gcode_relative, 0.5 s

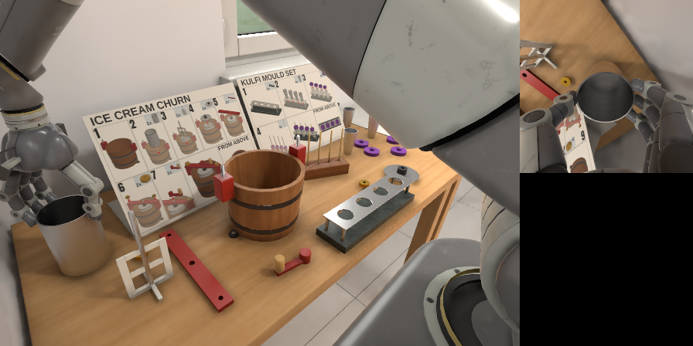R 706 219 139, 1 1 -100, 74 67 2, 93, tips 0 -60 176, 30 48 178, 0 56 178, -30 48 178. Camera 102 248 503, 63 -57 -52, -67 -74 -1

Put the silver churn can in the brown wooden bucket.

G91 G1 X-8.6 Y-19.5 Z87.2 A0.0 B0.0 C0.0 S78.2
